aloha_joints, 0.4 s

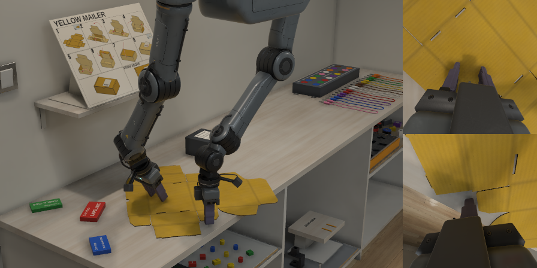R joints 1 -7 -80 43 1 -50 26, 96 78 13, 0 0 -100, 80 -60 0, 0. L joints 11 -1 -4 31 -34 -34 -64, 339 76 20, 0 -47 -88, -100 0 0, 46. Torso joints 718. Base. Camera -1129 1363 969, 65 -67 -35, -72 -70 -1
[0.188, -0.024, -0.074, 0.539, -0.591, -0.597, -1.123, 0.49, 0.017, -0.123, -1.393, 0.746, 0.009, -0.871, 0.458, 0.00, 0.718, 0.000, 0.000, 0.000]

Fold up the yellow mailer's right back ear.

[0.205, -0.030, -0.077, 0.492, -0.571, -0.572, -1.144, 0.49, 0.025, -0.101, -1.375, 0.770, -0.007, -0.875, 0.451, 0.00, 0.717, 0.000, 0.000, 0.000]
